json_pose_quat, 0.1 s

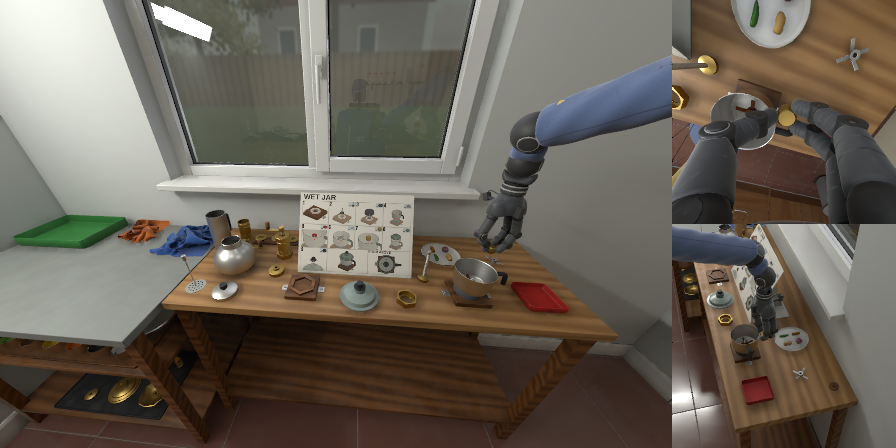R 643 -617 161, -1 0 -100, 0 -100 0, 15, tips 0 -19 176, 15 18 177, -15 19 177. Base. Camera 144 -23 577, 86 -15 -49, -17 -98 0
{"arm": {"position": [0.643, -0.617, 0.161], "rotation": [0.002, -1.000, -0.001, 0.006], "gripper": 0.015, "thumb": [0.000, -0.019, 0.176], "index": [0.015, 0.018, 0.177], "middle": [-0.015, 0.019, 0.177]}, "base": [0.000, 0.000, 0.000]}

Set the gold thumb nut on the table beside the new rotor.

{"arm": {"position": [0.663, -0.651, 0.149], "rotation": [-0.002, -0.997, 0.077, 0.003], "gripper": 0.000, "thumb": [0.000, -0.006, 0.170], "index": [0.015, 0.011, 0.175], "middle": [-0.015, 0.009, 0.174]}}
